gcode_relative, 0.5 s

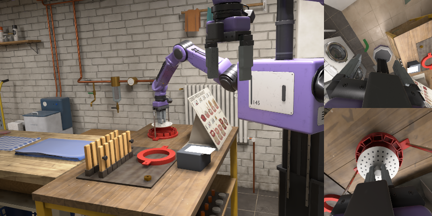R 148 -763 91, 0 0 -100, -96 -29 0, 21. L 537 210 436, 0 0 -100, 0 -100 0, 94. Base. Camera 1017 713 494, -50 -84 -19, -85 52 -6

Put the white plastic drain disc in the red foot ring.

T1 G91 G1 X-4.6 Y-6.1 Z-27.6 A0.0 B0.0 C0.0 S0.2
